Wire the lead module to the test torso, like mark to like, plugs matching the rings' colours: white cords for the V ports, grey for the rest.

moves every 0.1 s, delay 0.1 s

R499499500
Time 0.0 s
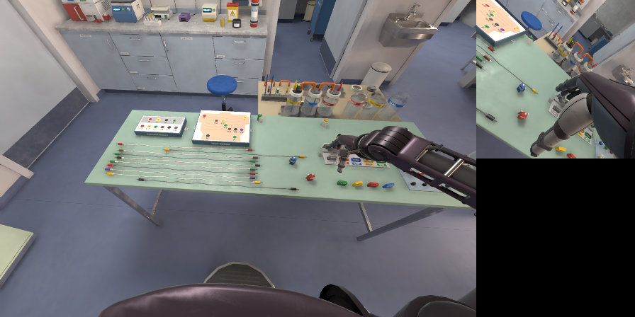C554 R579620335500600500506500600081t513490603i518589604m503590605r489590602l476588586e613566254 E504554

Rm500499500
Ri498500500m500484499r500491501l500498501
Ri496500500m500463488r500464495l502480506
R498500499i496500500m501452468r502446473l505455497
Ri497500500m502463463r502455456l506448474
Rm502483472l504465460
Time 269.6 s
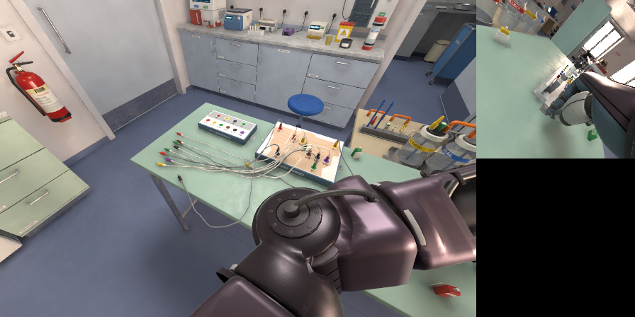C548 R649626296524597491591474467000t507539603i516538604m505537559r491534553l482534548e590536274 E444548

Rt504497501l500499502
Rm500500502
Rr500500501
Rt503499501i500504502
hold
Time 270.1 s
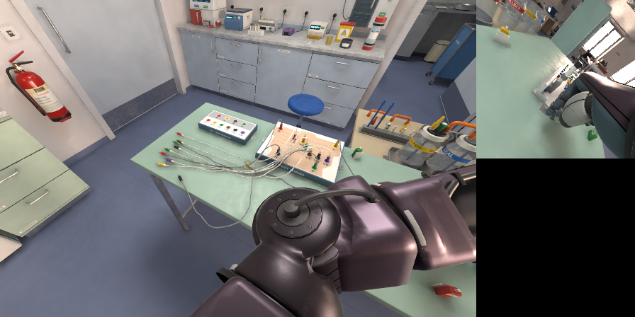C548 R650626295524597491591475467000t507538603i516538604m505537562r491534555l482533550e590536274 E444548

hold
Rt503502499i501500500m500500499l501500499
R498498500r500500499
R492494503t503497500i501503501e497493508
R485490506499499500500t503489501i500510502m500500501r500499500l500500501e493485515
R479486511496494502500t502484502i499516503r500500501e489479520
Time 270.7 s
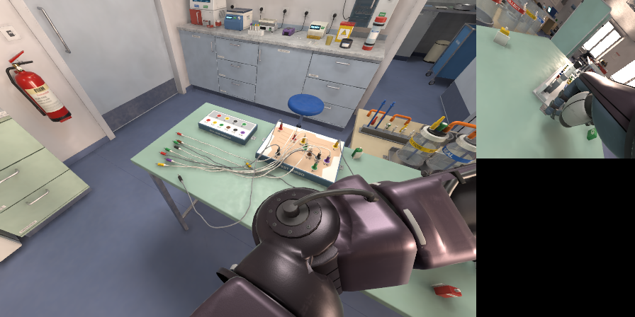C548 R649625296524597492591475467000t508540602i517538604m505537561r491534554l482533549e590535275 E444548

R474485514493489504500i499516502e485475525
R471488516492486505500t501492501r500500501e485478523
R469491518491485505500t501497500i499503499e486482520
R468494520490484505500i498500499e483484525
R467495520490484506500t501500500e482486527
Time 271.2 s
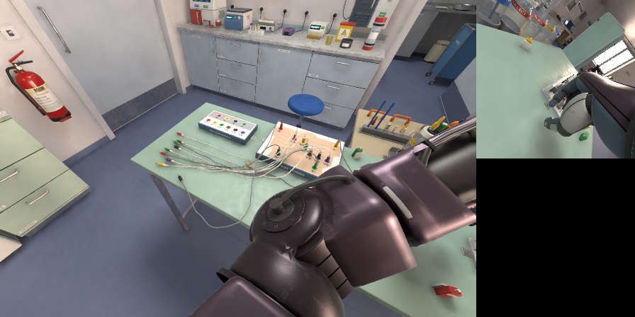C548 R635619303520597484597478489009t510524604i516555606m505537562r492534555l482533550e583523286 E444548

R467497520489484506500
R467498520490484506500t501500500i499500500
R468498520490484506500
R468498520490484505500t502501501i499500500
R467499521490484505500t501501501
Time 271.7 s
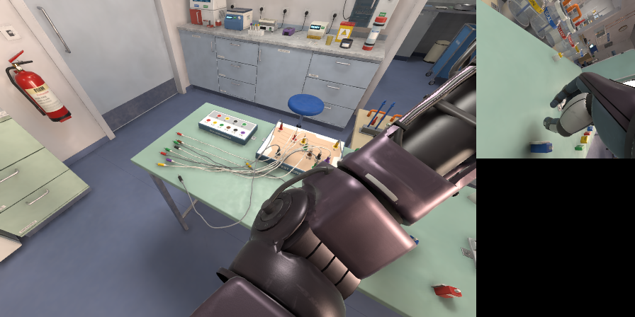C548 R618617314517594471597489522009t511524604i514554605m505537562r492534556l482533550e574516297 E444548

R467499521490484506500
R467499520490484506500
R468499519491484506500
R470499518491485506500
R473499517490485505500
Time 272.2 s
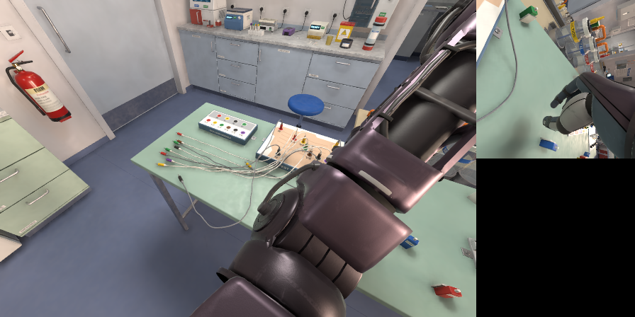C548 R601617325518589459586506550008t512525605i513554605m505537562r492534556l482533550e567514304 E444548

R477500514493488504500
R481500511496493503500
R489499506498497501500
hold
hold
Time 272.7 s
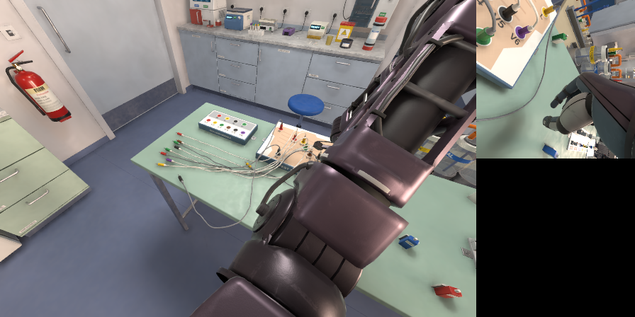C548 R591617331521585452575517564008t512525605i513554605m505537562r492534556l482533550e564513308 E444548

hold
hold
hold
R499500500
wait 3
R483505498499498495500
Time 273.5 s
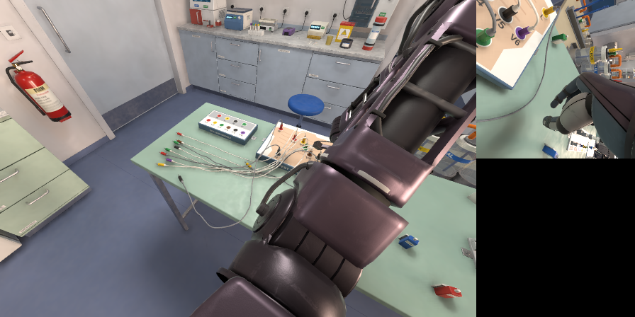C548 R591617331521585452575517564008t512525605i513554605m505537562r492534556l482533550e564513308 E444548

R467511497499495491500
R454517498499493489500
R448520500499493488500
R450524501499493488500e483543539
R458528503499494489500e477547539
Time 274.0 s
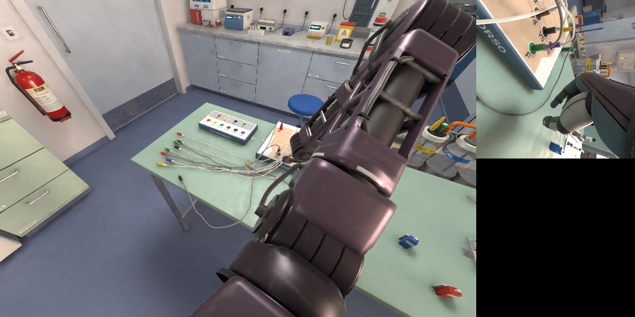C548 R571624331540579454570505571008t512525605i513554605m505537562r492534556l482533550e561523319 E444548

R468528503499496493500e476541531
R478523503499498497500e481529520
R489513502500499499500e489515510
R496504500e494503504
Re498500501
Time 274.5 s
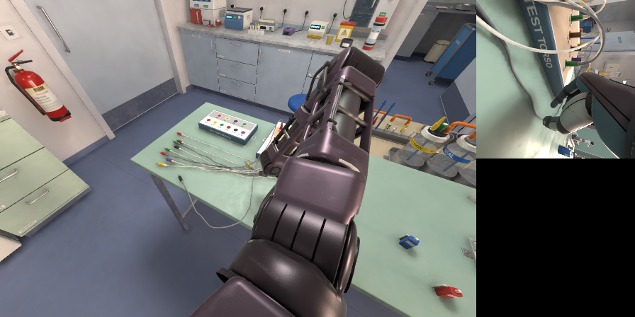C548 R560635333550574455567500574008t512525605i513554605m505537562r492534556l482533550e551541332 E444548

hold
hold
R490506508e492507505
R483513515e484514510
R486516511e489517508
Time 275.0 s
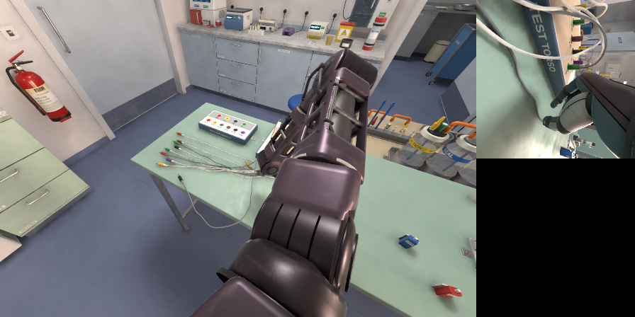C548 R557637335550574456567500575008t512525605i513554605m505537562r492534556l482533550e549542334 E444548

R492516505e495516505
R497510501e496511503
Re498504501
hold
R500500499t500506500i500495500
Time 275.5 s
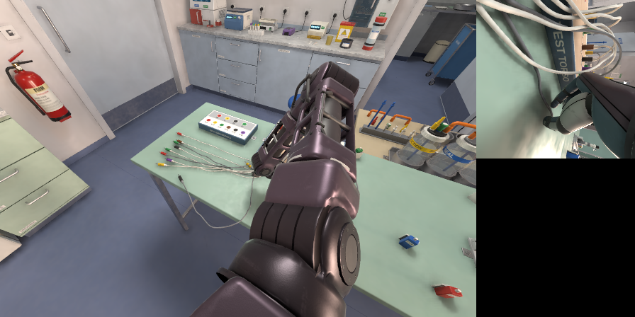C548 R554642338550574456567500575008t512525605i513554605m505537562r492534556l482533550e545548337 E444548

hold
hold
Rt501506500i501494500
Rt501505500i501493500
Rt500505500i501493500
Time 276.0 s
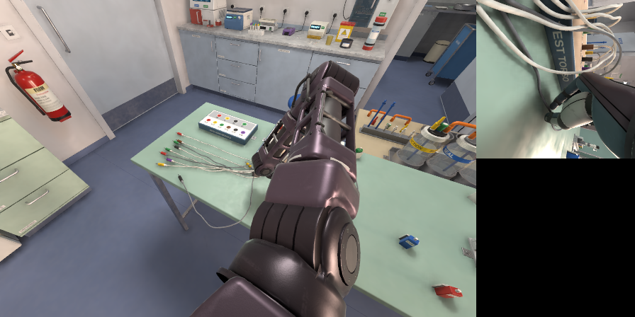C548 R555642338550574456567500575000t512532605i513551606m505537562r492534556l482533550e545548336 E444548

Rt500506499i501491498
Rt500506499i502490497
Ri501493498
Rt500507498i502489497m500500499r500500499l500500499
Rt501511496i503484495m500500497r500500497l501500498
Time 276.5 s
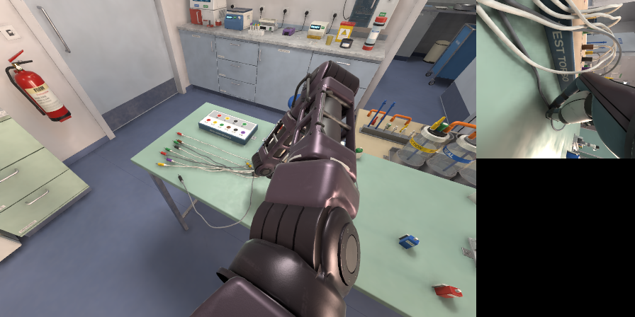C548 R555642338550574456567500575000t513536605i513548607m505537562r492534556l482533550e545548336 E444548

Rt501513494i503482493
R499500499t501514494i503482493m500500497l501500498
R499498499m500500497r500500498l501500498
R501495498r500500498e491489502
R505491496t500512496i502485495m500500497r500500498l500500498e487484502
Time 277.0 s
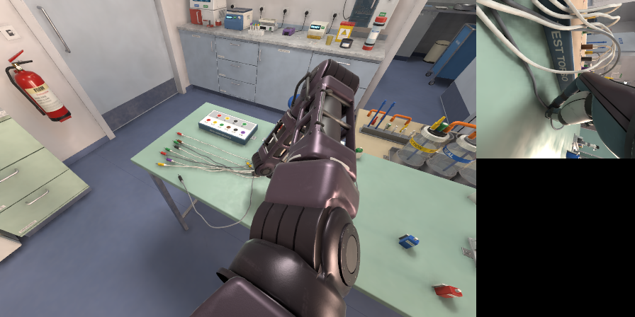C548 R555641337550574456567500575000t514536605i514546606m505537558r492534552l483533547e545547336 E444548

R506490495t500508497i502489496r500500498l500500498e489484501
R504493496t499507498i501490497m500500498e491490501
R502497498r500501499l500501499e498496500
hold
Rm500500501
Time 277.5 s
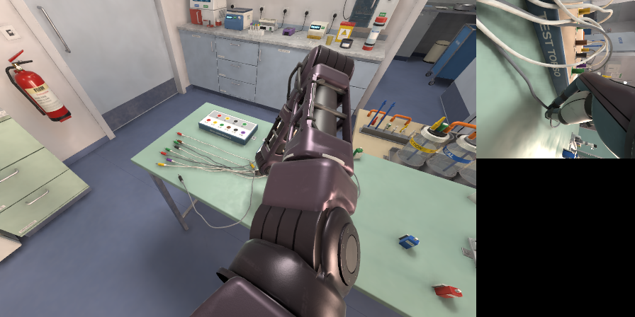C548 R557638336550574456567500575000t514536605i514546606m505537555r492534550l482533545e540541337 E444548

Rr500501500
hold
R505499496e495497501
R517499490e493493501
R524499487
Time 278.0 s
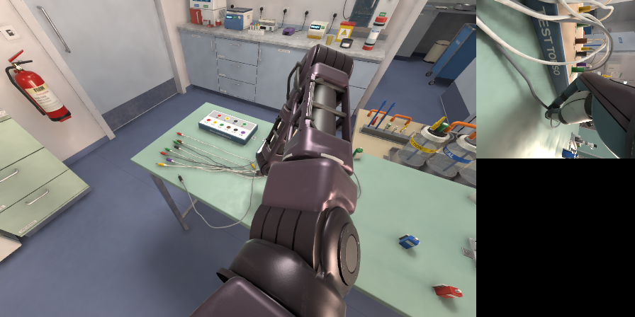C548 R559638335550574456567500575000t513536605i514546606m505537556r492535550l482534545e539540337 E444548

R526499487
R527499489
R526498489
R526498488
R526499488
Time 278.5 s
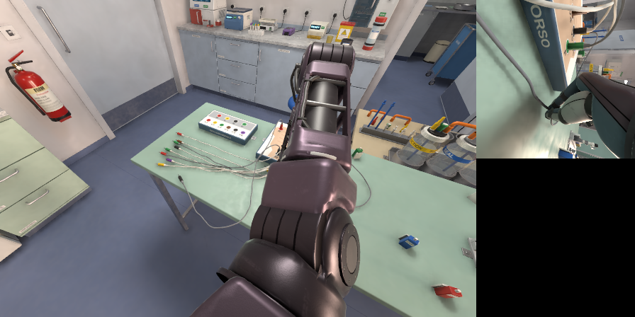C548 R575638328550574456567500575000t513536605i514546606m505537556r492535550l482534545e540538336 E444548

R526500488
R526499488
R526499488
R525499488
R525499487
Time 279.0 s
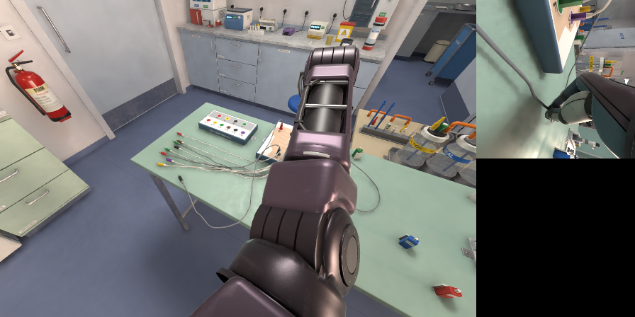C548 R588638322550574456567500575000t513536605i514546606m505537556r492535550l482534545e543539336 E444548

R525499487
R526499487
R525500487
R526499487
R526499487
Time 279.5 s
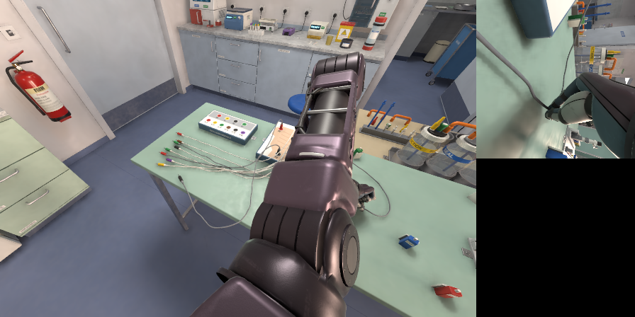C548 R602638316550574456567500575000t513536605i514546606m505537556r492535550l482534545e547542335 E444548

R525499488
R525499487
R524499488
R521499489
R515499492
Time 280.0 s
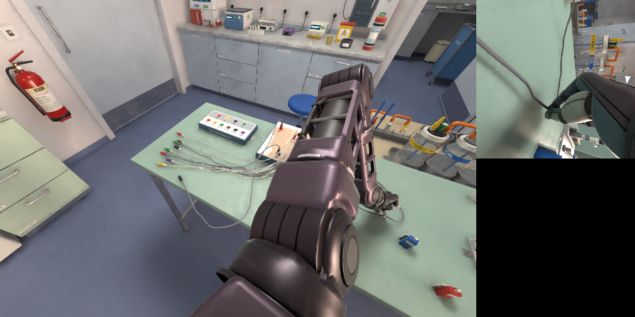C548 R616638309550575456567500575000t513536605i514546606m505537556r492535550l482534545e552547333 E444548

R507499496
hold
hold
R498503500
R498506500
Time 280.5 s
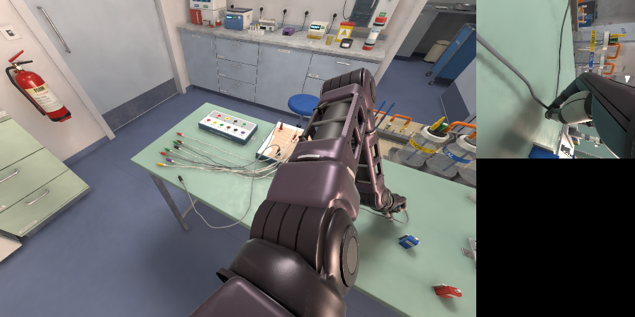C548 R619638308550574456566500575000t513536605i514546606m505537556r492535550l482534545e554549332 E444548

R499507500
R499505500l500500501
R499502499t500503498i501494498m500500502r500500501
Rt499495499i499502499m500500504r500500503l500500503
Rt499490499i499507499m500500505r500500503
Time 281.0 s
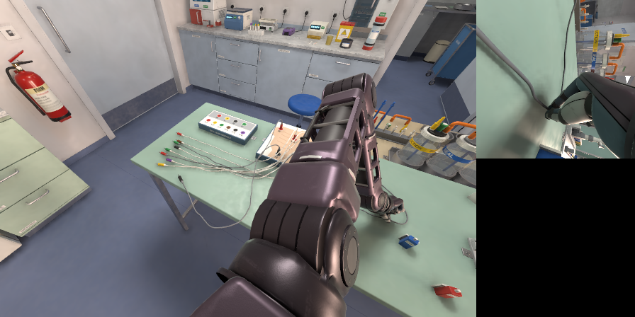C548 R619641308550574456567500575000t514535605i514545606m505537557r492535550l482534546e555551332 E444548

Rt499491499i498510499m500500505r500500503
R499500500t500493500i499510498l500500501
Rt500497500i499505499r500500502l500500501
Ri500501500l500500501
R499496499l500500501
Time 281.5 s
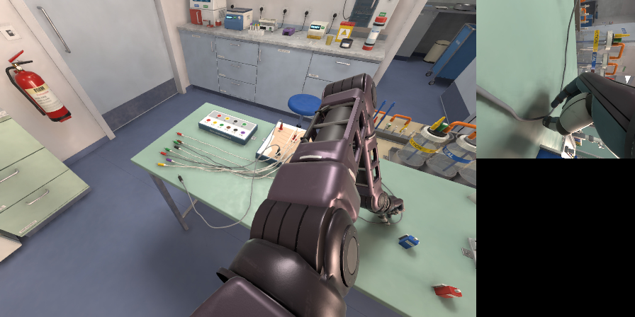C548 R619641308550574456567500575009t513524604i513554605m505537563r492535554l482533548e555551332 E444548

R498483499r500499501
R498467501l500500501
R495454503l501499501
R491447504e484449495
R488445506e483442488
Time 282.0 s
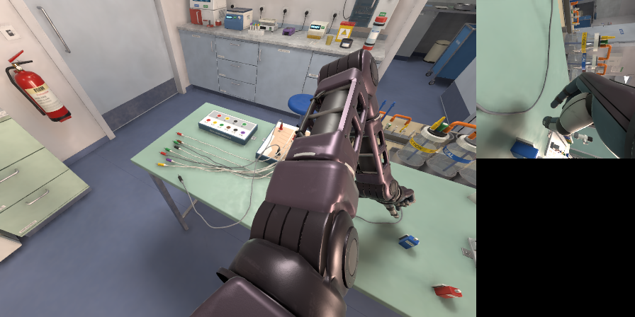C548 R618626309550574456566500575008t513525604i513554605m505537563r492534556l482533550e551542333 E444548

R486448508e482442482
R486456508e484451480
R489466506e486463482
R494481503e492480490
R497493501e497494497
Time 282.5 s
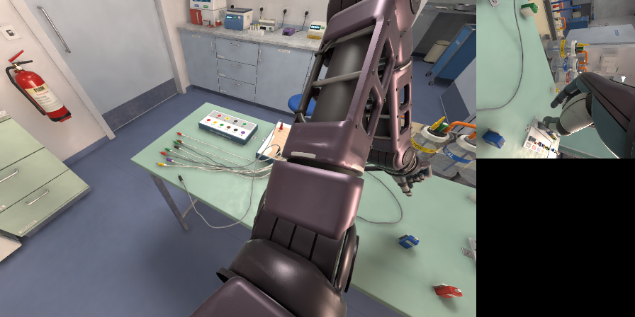C548 R612603313550574456566500575008t513525604i513554605m505537563r492534556l483533550e542513324 E444548

hold
hold
R495501499497497502500e503497496
R490502498492494506500e504492492
R485503499487490510500
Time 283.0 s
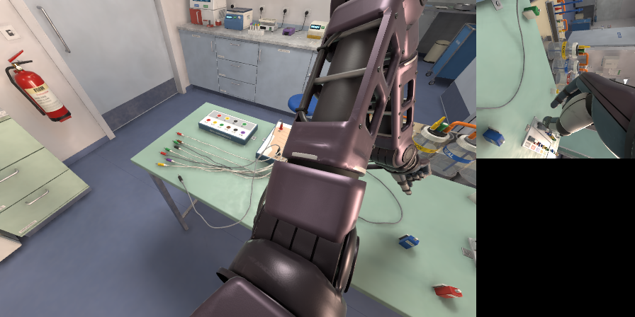C548 R611603313549574454564504577008t513525604i513554605m505537563r492534556l483533550e542511322 E444548

R479505502484486513500
R472506505481481517500
R467506506478476520500
R464505506478472521500
R463505507480469522500
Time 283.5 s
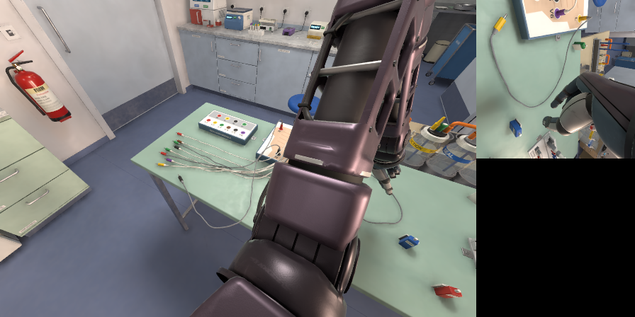C548 R597606314546570445528547584008t513525604i513554605m505537563r492534556l483533550e540505317 E444548

R463504508483468522500
R462504508485467522500
R462504509487465521500
R462503510490464521500
R462502510492464522500e534505476
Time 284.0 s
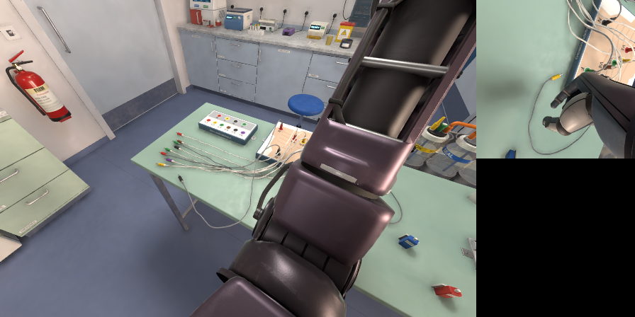C548 R577608319550574455456567560008t513525604i513554605m505537563r492534556l483533550e547500307 E444548

R463501509495464522500
R464501509497464522500
R463501510499463522500
R464501511501463522500
R465501510503464522500
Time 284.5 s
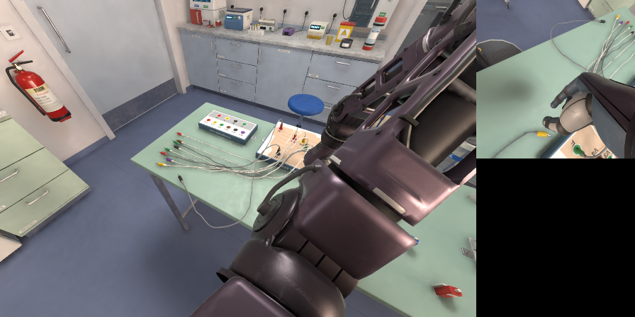C548 R556609327537592484407537500008t513525604i513554605m505537563r492534556l483533550e567508297 E444548

R466500508505464522500
R466500508506464523500
R467500507507466523500e522536503
R468500507509467523500e519537505
R470500506511467523500e514535507
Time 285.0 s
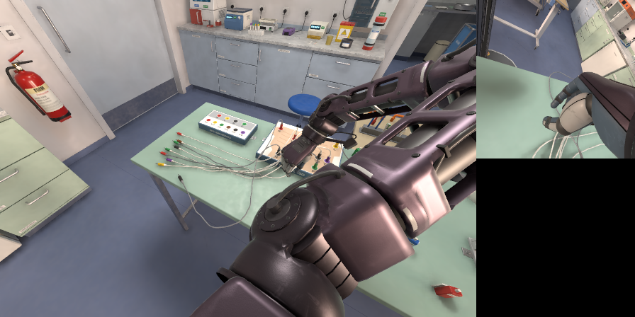C548 R539610331501600507415505447008t513525604i513554605m505537563r492534556l483533550e578521297 E444548

R471500505511468523500e509533510
R472500504512469523500e506533511
R475500503512471522500
R479500502511475521500
R483500501510479518500
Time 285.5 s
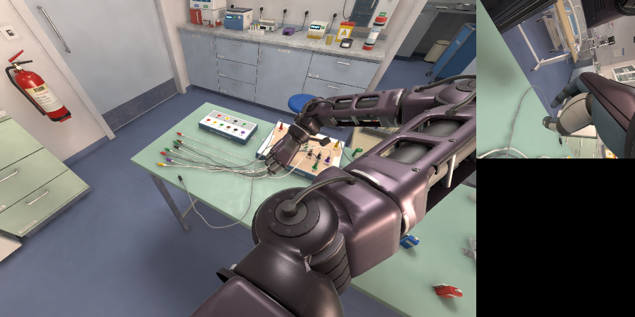C548 R523609334454587515459493409008t513525604i513554605m505537563r492534556l483533550e583539301 E444548

R486499500509483515500
R489499499507486512500
R492500500505490509500
R494500500503494506500
R497500499502497503500
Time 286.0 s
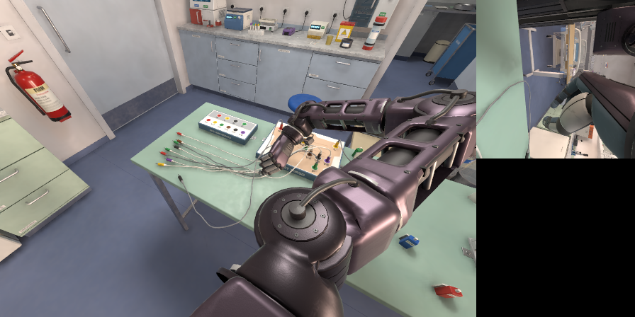C548 R517609334430571509486500401008t513525604i513554605m505537563r492534556l483533550e582547305 E444548

hold
hold
hold
B500499496
B500497485
B500494470
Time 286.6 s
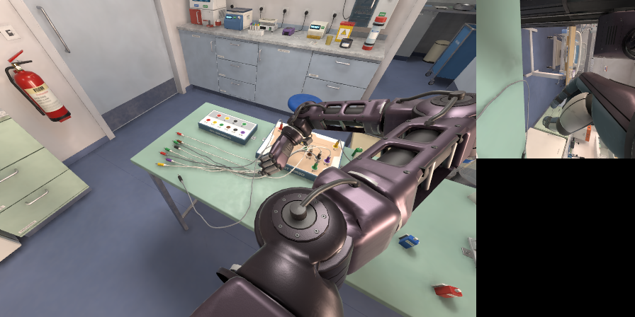C548 R517609334430571509487500401008t513525604i513554605m505537563r492534556l483533550e582547305 E444548

B500490455
B500487443
B500486435
B500486432
B500486433
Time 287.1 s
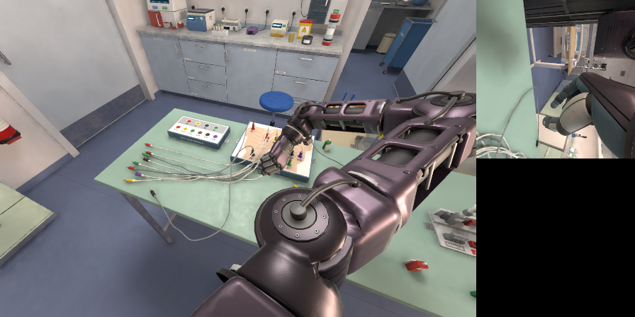C548 R517609334430571509487500401008t513525604i513554605m505537563r492534556l483533550e582547305 E444548

B500487438
B500489448
B500491459
B500494474
B500498490
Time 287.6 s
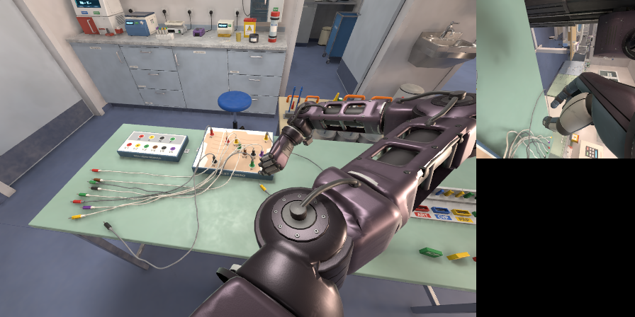C548 R516609334430570509487500401008t513525604i513554605m505537563r492534556l483533550e582547305 E444548

hold
hold
R499505500499504500500 B500500499
R500510501497509500500
R501513501497513501500
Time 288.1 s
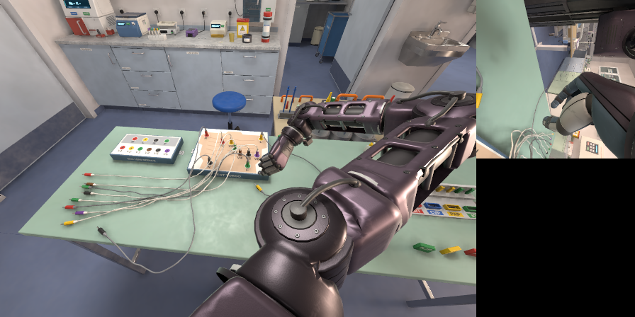C548 R517609334430571510485500401008t513525604i513554605m505537563r492534556l483533550e583547305 E444548

R500515501498515501500
R500518500498517500500
R500520501498518500500
R500521501499517500500
R500521501501517500500
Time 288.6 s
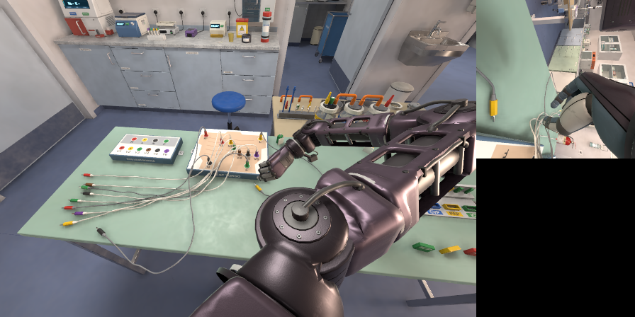C548 R517618335434571527458495410008t513525604i513554605m505537563r492534556l483533550e585549301 E444548

R500520501501518499500
R499517500501517499500
R499515500501517498500
R499514500502517498500
R498513500502516498500
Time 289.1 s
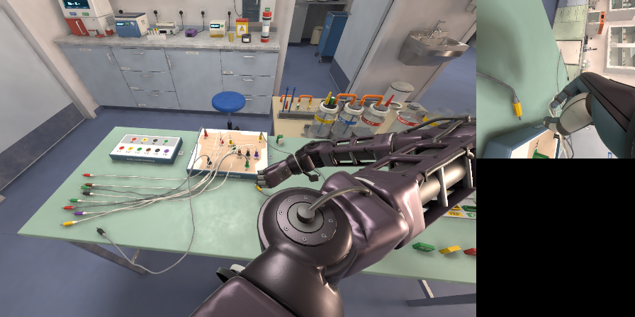C548 R518629337447571547431496428008t513525604i513554605m505537563r492534556l483533550e587553297 E444548

R498511500502514498500
R499506500501509498500
hold
hold
hold
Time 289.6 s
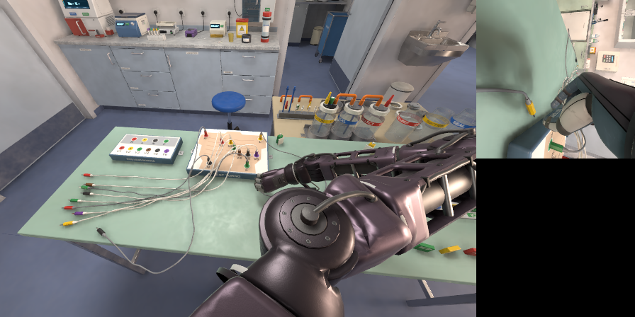C548 R518633337460571558418500443008t513525604i513554605m505537563r492534556l483533550e589555293 E444548

hold
R498500500
hold
R498500500
R498500500
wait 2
R499511501
R499521502
R499522502e498523502
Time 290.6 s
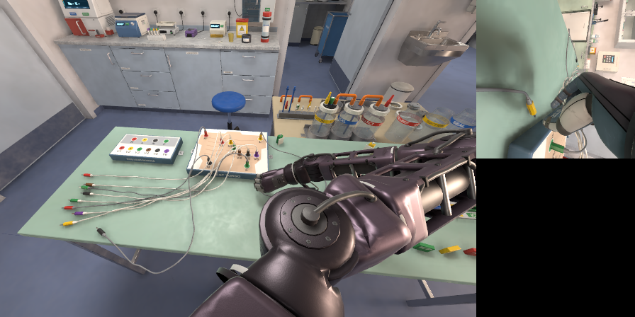C548 R518635338460571558418500443008t513525604i513554605m505537563r492534556l483533550e589557294 E444548

R498516501e499517500
R499509499e499508501
R499502499
hold
Rt501505499i501496499m500500499r500500499l500500499
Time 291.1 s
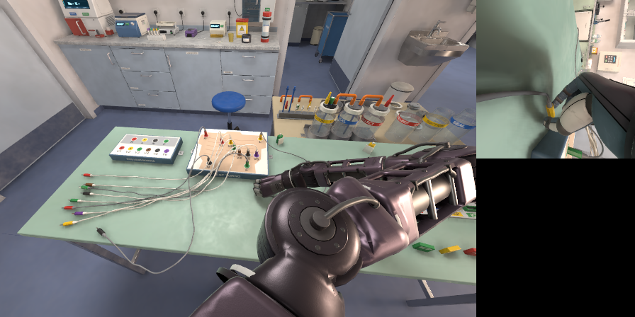C548 R518642338460571558418500443008t512525604i513554605m505537563r492534556l483533550e588564294 E444548

Rt501510498i501492498m500500497r500500497l500500498
Rt501510497i501491497
R499495500i501493498m500500497l501500498
R498488500t501503499i501497499m500500497r500500498l501500498
R498480499t501500500i500499500r500500498
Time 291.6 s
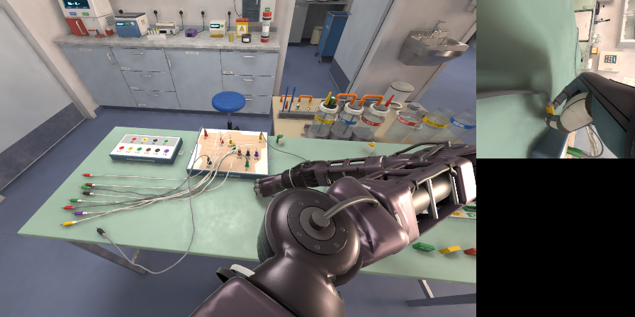C548 R518642338460571558418500443001t513530603i513550604m506537560r492534553l483533548e588563294 E444548

R499477499m500500497r500500498l500500498
R499484499t500501500i500499500r499501498l500501499
Rm500500499
Rt499502500l500501500
Rm500500501
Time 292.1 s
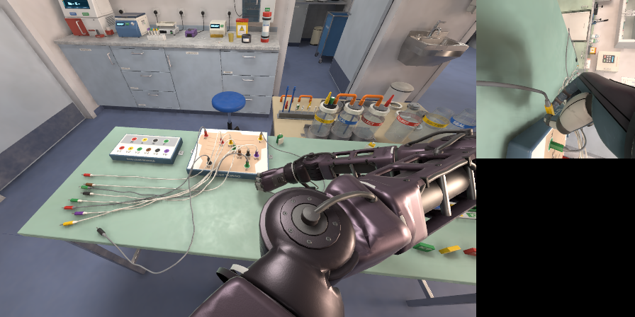C548 R518634338460571558418500443003t513528604i513551604m506537556r492534550l483533546e589556294 E444548

hold
Ri500498500
R498492500t501506498i501494498
R499478500t501507498i501493498m500500498r500501499l500501499
R499464500499501500500t501508498i501492498r500501498l500500498
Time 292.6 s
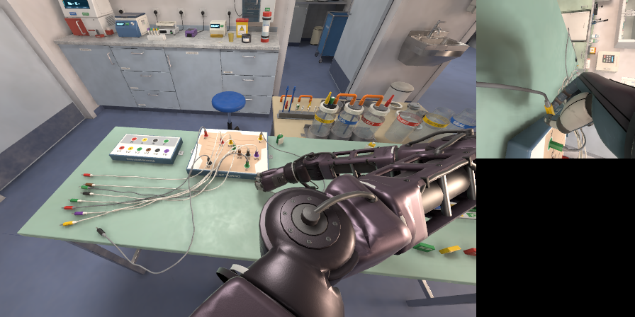C548 R518632338460571558418500443002t513529604i513550605m506537557r491534550l482534546e589555293 E444548

R499454501498503501500t501509497i501492497m500500498l500500498
R501449504496505501500t501511496i502490496m500500498r500501498l500500498
R503448508494506502500t501513495i502488495l500501499
R506449512493507502500t501515494i502486494m500501498
R509451517493508502500t501516493i502484493e494474489
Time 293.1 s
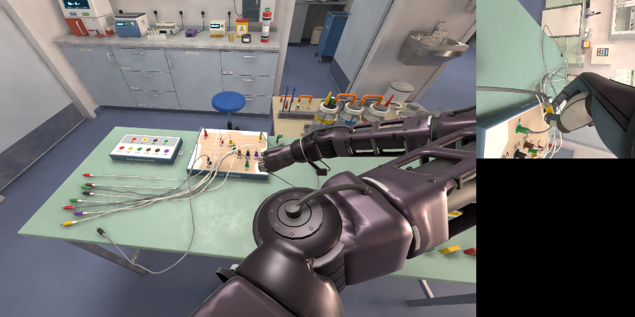C548 R519609340463574556414496448000t513530603i514549604m506537554r491536548l482534543e588536288 E444548

R512452520493508502500t502518492i503482492
R514453522492508503500t502518493r500500499
R515454524492508503500
R515455525493508502500t504517493
R515455525493509502500t508515494i495484492
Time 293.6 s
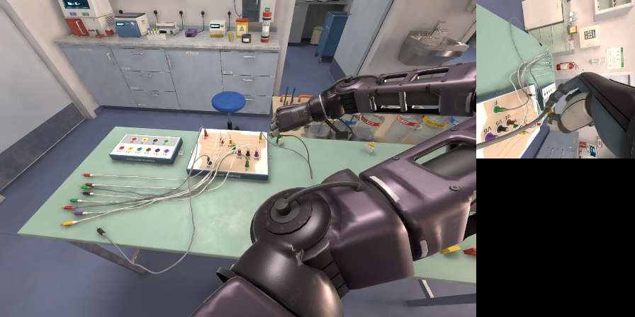C548 R526583350467580550408486462000t508534602i522547604m506538553r491536547l482535543e583522284 E444548

R516455525493509502500t507513495i494487494
R516457525493508502500
R515459525493508502500t509515494i500483492
R512465521493508502500
R509472516493507502500
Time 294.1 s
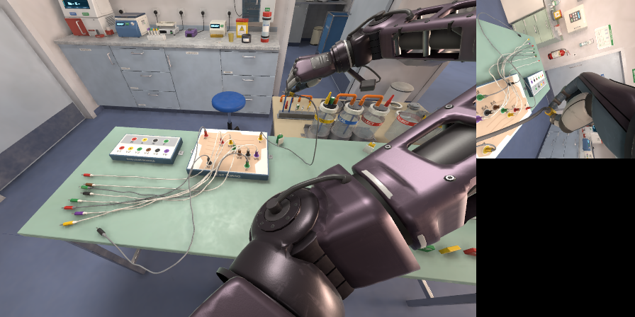C548 R536560363472586543404479479000t506533602i516548605m506538553r492536547l482535543e576513288 E444548

R505481510495505502500
R502492505498503501500
Rt508512496i497488494
Rt507505499i495494497
Rt507503500i496496498
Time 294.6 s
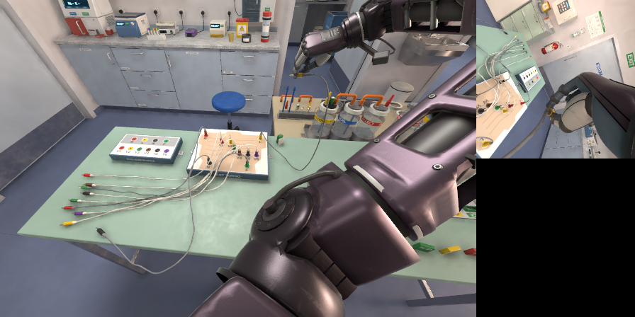C548 R539552368473588538404476488000t506534602i519547604m506538553r492536547l482535543e573511291 E444548

Rt507504499i498494498
Rt503506498
Rt501509497i501492497
R498499499t499509497i501491497
hold
